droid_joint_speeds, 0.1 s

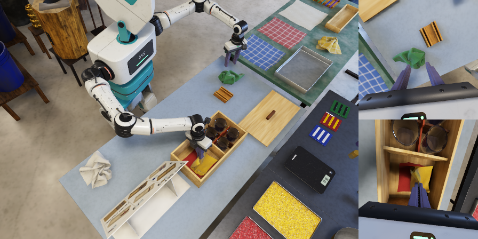R joints 95 26 -104 71 -93 73 -31, 621 -182 94, 22 -5 -97, 95 -22 23, 3. L joints 112 66 -113 84 99 -88 -15, 482 447 157, 1 0 -100, -53 -85 0, 52. Torso joints 369. Base. Camera 757 -686 1211, -26 48 -84, 85 53 4

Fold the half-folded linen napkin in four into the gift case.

[-0.08, 0.04, -0.01, 0.09, 0.03, -0.02, 0.09, 1.00, 0.00, 0.00, 0.00, 0.00, 0.00, 0.00, 0.01, 0.59, 0.000, 0.000, 0.000, 0.00]
